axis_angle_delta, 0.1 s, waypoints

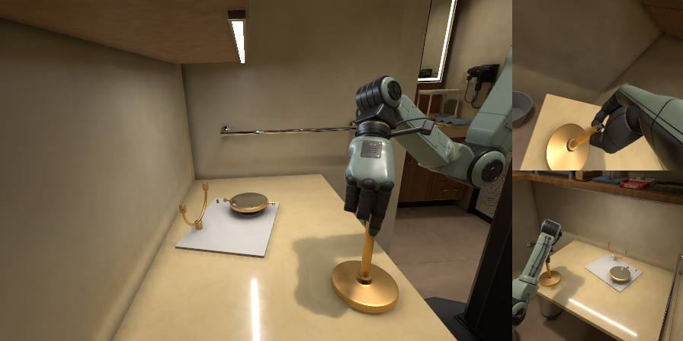R 594 118 160, 2 2 -100, 60 80 3, 3, tips 15 40 149, 24 70 151, 8 53 85, -13 49 75. Base. Camera 886 499 426, -17 -93 -33, -98 19 -4

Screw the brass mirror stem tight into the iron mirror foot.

position: 0.0 0.0 0.0; rotation: 0.79 -0.61 -0.04 0.5; gripper: 0.0; thumb: 0.7 1.0 -0.2; index: -0.2 -1.0 -0.3; middle: 0.0 0.0 -0.1; ring: 0.0 0.0 0.0
base: -0.1 0.0 0.0
